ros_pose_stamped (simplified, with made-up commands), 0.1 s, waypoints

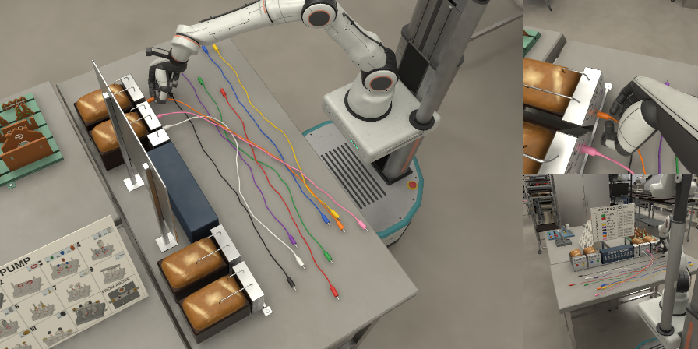R 730 -339 42, 46 37 -81, -4 -90 -44, 7, tips 24 46 154, 25 87 157, 9 61 101, -14 58 86, -31 57 78. Base. Camera 1070 840 1583, -29 -42 -86, -86 51 4
pose: {position: {x: 0.7298, y: -0.3387, z: 0.0424}, orientation: {x: -0.948, y: 0.074, z: -0.225, w: 0.215}}
gripper: {position: 0.0067}
thumb: {thumb_x: 0.0244, thumb_y: 0.0458, thumb_z: 0.1544}
index: {index_x: 0.0250, index_y: 0.0869, index_z: 0.1565}
middle: {middle_x: 0.0093, middle_y: 0.0608, middle_z: 0.1007}
ring: {ring_x: -0.0142, ring_y: 0.0580, ring_z: 0.0862}
little: {little_x: -0.0311, little_y: 0.0570, little_z: 0.0779}
base: {forward: 0.0000, left: 0.0000, turn_left: 0.000}

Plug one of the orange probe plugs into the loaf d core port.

pose: {position: {x: 0.7305, y: -0.3381, z: 0.0426}, orientation: {x: -0.948, y: 0.074, z: -0.224, w: 0.215}}
gripper: {position: 0.0055}
thumb: {thumb_x: 0.0244, thumb_y: 0.0476, thumb_z: 0.1544}
index: {index_x: 0.0248, index_y: 0.0853, index_z: 0.1564}
middle: {middle_x: 0.0088, middle_y: 0.0617, middle_z: 0.1047}
ring: {ring_x: -0.0142, ring_y: 0.0564, ring_z: 0.0926}
little: {little_x: -0.0300, little_y: 0.0558, little_z: 0.0843}
base: {forward: -0.0004, left: 0.0000, turn_left: -0.001}
